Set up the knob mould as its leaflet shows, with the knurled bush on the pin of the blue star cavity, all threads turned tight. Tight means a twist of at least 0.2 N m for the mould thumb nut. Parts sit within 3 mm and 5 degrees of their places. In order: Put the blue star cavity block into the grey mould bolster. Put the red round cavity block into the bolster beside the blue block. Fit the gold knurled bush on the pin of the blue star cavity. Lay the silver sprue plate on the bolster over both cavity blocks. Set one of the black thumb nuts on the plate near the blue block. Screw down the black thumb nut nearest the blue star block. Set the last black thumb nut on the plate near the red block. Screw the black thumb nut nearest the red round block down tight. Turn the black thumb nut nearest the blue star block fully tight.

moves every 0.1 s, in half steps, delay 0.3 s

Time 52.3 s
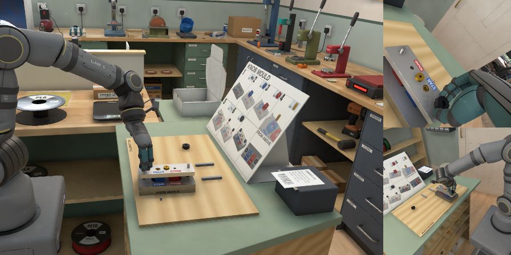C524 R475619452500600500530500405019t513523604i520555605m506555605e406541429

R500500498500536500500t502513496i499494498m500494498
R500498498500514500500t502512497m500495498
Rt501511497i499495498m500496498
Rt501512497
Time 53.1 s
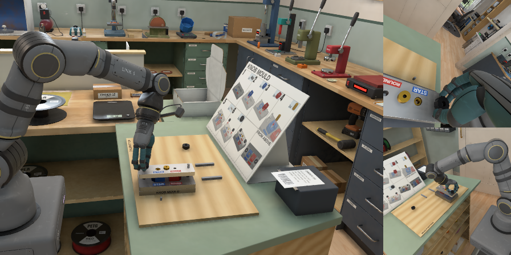C524 R475619452501600499470500404020t513523604i520555605m505555605e424546430

R502496498500382500500t499498500i500501500m500502500
R502496500500362500500t499498500i500502500m500503500
R502496500498354500500t500496500i500504500m500504500
R502496498498352500500t500495500i500505500m500505500
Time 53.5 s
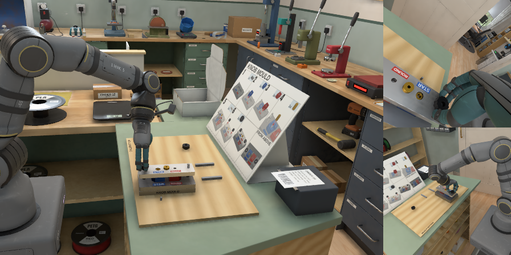C524 R475619452501600501505501400023t514521605i520556605m505556606e418544430

R502496498498352498500t500497500
R504498499500360498500
R504498499501370496500i500501500
R504500499501380496500
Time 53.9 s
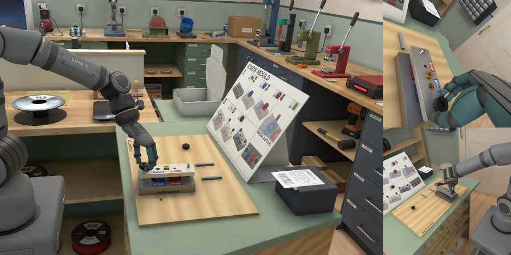C524 R475619452499600500579501439031t513517605i520561605m505561606e394540430

R504500499501386496500
R504500499500390498500
R504500497498388498500
R504498497498382498500
